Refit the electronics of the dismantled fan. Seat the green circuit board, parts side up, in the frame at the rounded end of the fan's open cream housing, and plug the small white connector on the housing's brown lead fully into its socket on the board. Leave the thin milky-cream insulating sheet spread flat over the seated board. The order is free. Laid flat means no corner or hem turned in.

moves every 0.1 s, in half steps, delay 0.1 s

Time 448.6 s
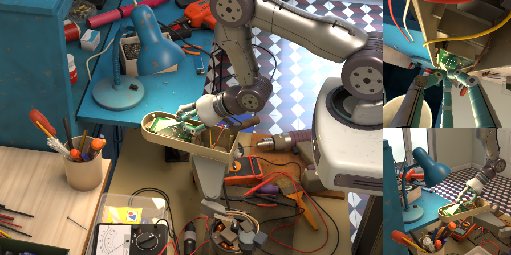C543 R507762533432567530449487415001t500493622i506504622m493504622e531669523

R500498500480518503500
R503500501489510500500t500499500i500500499m499500500
R503500501499500498500t500494501i504502501m496502501
Rt500492501i507504501m493504501
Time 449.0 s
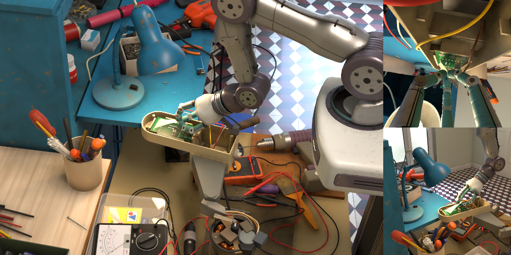C543 R508762533434570529442478422002t500492622i507504621m493504622e532667523

R502500499502498499500t500493501
hold
Ri502501501
hold
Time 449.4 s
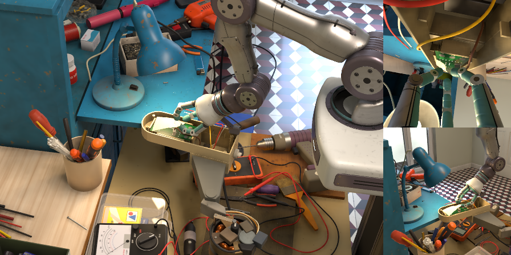C543 R508762533434570529443479421018t500484623i513508623m486508623e532667523

hold
R512498498509490497500
R523496494518480491500
R531494491523476488500
R531488491521476486500t500498500i502501500m498501500
R525468493510482480500
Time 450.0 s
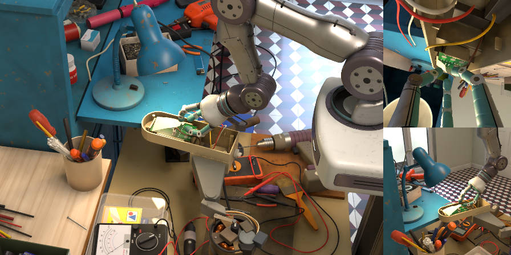C543 R511761532435570529451491413018t500484623i513508623m486508623e532668523

R519448493498490471500t500496500i503502500m497502501
R515436495488494466500
R513436493486498467500m498501500
R509456497490500478500
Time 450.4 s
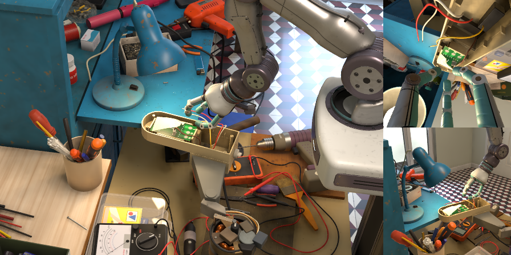C543 R516753530446581524459500409024t500481623i516509623m484509623e538650521

R504482499
hold
hold
hold
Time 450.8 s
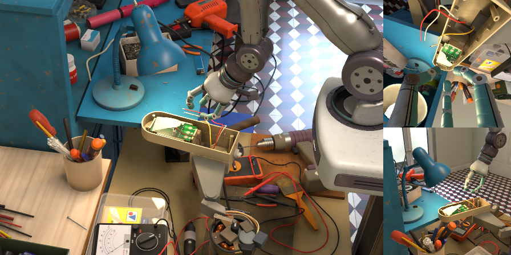C543 R517747529454587520460500409026t500480623i517510623m483510623e544641518

hold
R475510509502494499500
R448522514506488498500
R435528519508484497500
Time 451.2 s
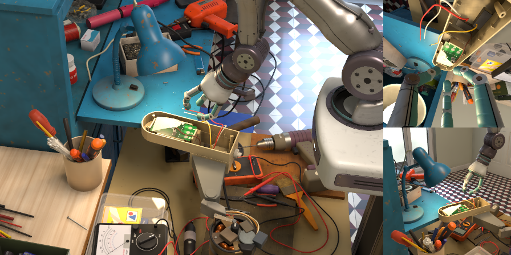C543 R514749530454587520462501408026t500480623i517510623m483510623e543642518

R438528517508484497500
R453528512506488498500
R470528506502492499500
R485526501
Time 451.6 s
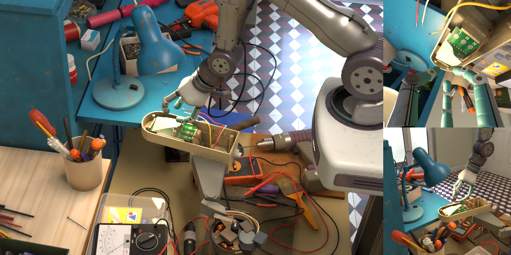C543 R502755533454587519471506404026t500480623i517510623m483510623e538649519

R496522499
R502516499
R504512499
R505510496500498500500
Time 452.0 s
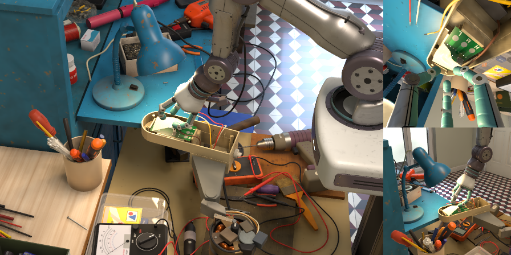C543 R501759533454587519472506404026t500480623i517510623m483510623e536653519

R505508496
R506506498i502501500
R508504497i504502501
R507504495i505503502
